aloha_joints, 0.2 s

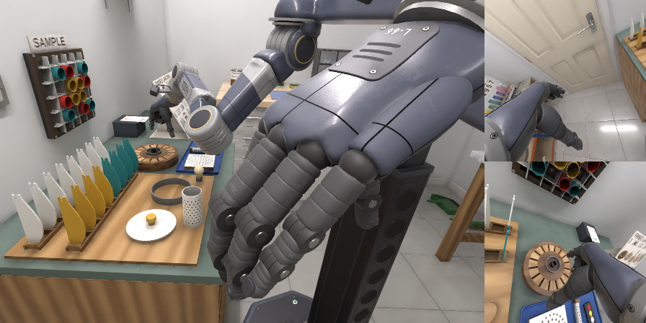R joints -9 53 82 102 -34 -72 -33, 395 -524 143, 0 0 -100, 59 -81 0, 69, tips 19 -10 124, 16 103 125, 6 45 76, -11 41 70, -22 39 62. L joints 86 80 -49 127 83 -99 33, 361 312 358, 0 0 -100, -100 0 0, 96, tips 15 12 123, 21 -106 124, 4 -106 125, -13 -107 122, -28 -104 102. Torso joints 651. Base. Camera 461 433 485, -34 -83 -44, -93 35 5
[1.507, 1.388, -0.857, 2.216, 1.456, -1.724, 0.572, 1.00, 0.015, 0.012, 0.123, 0.021, -0.106, 0.124, 0.004, -0.106, 0.125, -0.013, -0.107, 0.122, -0.028, -0.104, 0.102, -0.163, 0.917, 1.433, 1.789, -0.602, -1.256, -0.568, 0.72, 0.019, -0.010, 0.124, 0.016, 0.103, 0.125, 0.006, 0.045, 0.076, -0.011, 0.041, 0.070, -0.022, 0.039, 0.062, 0.651, 0.000, 0.000, 0.000]

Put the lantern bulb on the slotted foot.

[1.507, 1.388, -0.857, 2.216, 1.456, -1.724, 0.572, 1.00, 0.015, 0.012, 0.123, 0.021, -0.106, 0.124, 0.004, -0.106, 0.125, -0.013, -0.107, 0.122, -0.028, -0.104, 0.102, -0.163, 0.917, 1.433, 1.788, -0.602, -1.256, -0.568, 0.74, 0.015, -0.012, 0.123, 0.015, 0.105, 0.124, 0.006, 0.045, 0.076, -0.010, 0.040, 0.066, -0.021, 0.039, 0.060, 0.651, 0.000, 0.000, 0.000]
